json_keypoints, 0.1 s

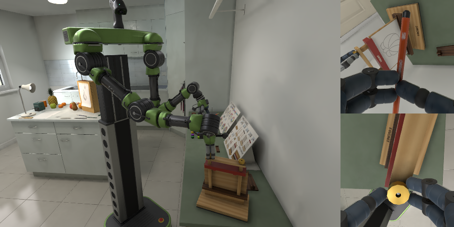R 648 59 1125, -7 21 -97, 61 -76 -21, 24, tips 0 -22 146, 12 20 147, -12 20 147. L 468 301 1193, 58 -43 -69, 10 88 -47, 0, tips 0 7 128, 12 -7 130, -12 -7 130. Base. Camera 1092 -660 1618, -67 67 -32, 72 70 -3
{"right": {"points": [656.7, 33.8, 1241.7, 634.3, 75.9, 1129.3, 661.5, 42.1, 1120.0], "thumb": [0.0, -21.7, 145.8], "index": [11.5, 19.8, 147.0], "middle": [-11.5, 19.8, 147.1]}, "left": {"points": [398.3, 353.5, 1276.1, 468.7, 310.1, 1188.6, 466.8, 292.6, 1197.9], "thumb": [0.0, 7.1, 127.6], "index": [11.5, -6.7, 129.9], "middle": [-11.5, -6.7, 129.9]}, "base": [0.0, 0.0, 0.000]}

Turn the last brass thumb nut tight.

{"right": {"points": [657.2, 34.7, 1240.2, 636.6, 75.3, 1127.4, 660.3, 43.5, 1118.9], "thumb": [0.0, -17.2, 144.0], "index": [11.5, 16.9, 146.0], "middle": [-11.5, 15.9, 146.1]}, "left": {"points": [398.1, 353.3, 1276.2, 468.6, 310.0, 1188.7, 466.6, 292.5, 1198.0], "thumb": [0.0, -1.0, 125.5], "index": [11.5, 11.3, 111.5], "middle": [-11.5, 11.2, 111.9]}}
